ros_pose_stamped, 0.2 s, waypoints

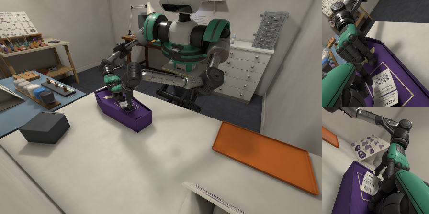R 514 -85 857, 21 51 -83, 31 77 55, 0, tips 8 49 121, 19 41 122, 6 44 70, -10 41 63, -22 40 57. L 559 2 867, 11 -3 -99, 28 96 0, 29, tips 17 -17 107, 16 -77 108, 6 -44 74, -10 -40 66, -21 -39 60. Base. Camera 917 463 1272, -66 -47 -59, -59 80 3
right_pose: {position: {x: 0.5138, y: -0.0853, z: 0.8571}, orientation: {x: 0.181, y: 0.940, z: 0.284, w: 0.056}}
right_gripper: {position: 0.0000}
right_thumb: {thumb_x: 0.0081, thumb_y: 0.0491, thumb_z: 0.1213}
right_index: {index_x: 0.0188, index_y: 0.0409, index_z: 0.1218}
right_middle: {middle_x: 0.0061, middle_y: 0.0437, middle_z: 0.0703}
right_ring: {ring_x: -0.0100, ring_y: 0.0410, ring_z: 0.0626}
right_little: {little_x: -0.0215, little_y: 0.0401, little_z: 0.0568}
left_pose: {position: {x: 0.5592, y: 0.0024, z: 0.8671}, orientation: {x: 0.141, y: 0.988, z: -0.010, w: 0.055}}
left_gripper: {position: 0.0287}
left_thumb: {thumb_x: 0.0166, thumb_y: -0.0168, thumb_z: 0.1065}
left_index: {index_x: 0.0160, index_y: -0.0772, index_z: 0.1075}
left_middle: {middle_x: 0.0061, middle_y: -0.0436, middle_z: 0.0741}
left_ring: {ring_x: -0.0097, ring_y: -0.0399, ring_z: 0.0660}
left_little: {little_x: -0.0213, little_y: -0.0389, little_z: 0.0598}
base: {forward: 0.0000, left: 0.0000, turn_left: 0.000}

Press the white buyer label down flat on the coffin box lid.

right_pose: {position: {x: 0.5146, y: -0.0835, z: 0.8463}, orientation: {x: 0.181, y: 0.941, z: 0.282, w: 0.051}}
right_gripper: {position: 0.0001}
right_thumb: {thumb_x: 0.0150, thumb_y: 0.0494, thumb_z: 0.1217}
right_index: {index_x: 0.0191, index_y: 0.0396, index_z: 0.1212}
right_middle: {middle_x: 0.0061, middle_y: 0.0441, middle_z: 0.0699}
right_ring: {ring_x: -0.0101, ring_y: 0.0410, ring_z: 0.0625}
right_little: {little_x: -0.0212, little_y: 0.0401, little_z: 0.0569}
left_pose: {position: {x: 0.5591, y: -0.0016, z: 0.8635}, orientation: {x: 0.143, y: 0.988, z: -0.013, w: 0.053}}
left_gripper: {position: 0.0268}
left_thumb: {thumb_x: 0.0156, thumb_y: -0.0175, thumb_z: 0.1052}
left_index: {index_x: 0.0156, index_y: -0.0772, index_z: 0.1074}
left_middle: {middle_x: 0.0061, middle_y: -0.0437, middle_z: 0.0739}
left_ring: {ring_x: -0.0098, ring_y: -0.0400, ring_z: 0.0657}
left_little: {little_x: -0.0209, little_y: -0.0391, little_z: 0.0595}
base: {forward: 0.0001, left: 0.0000, turn_left: 0.000}
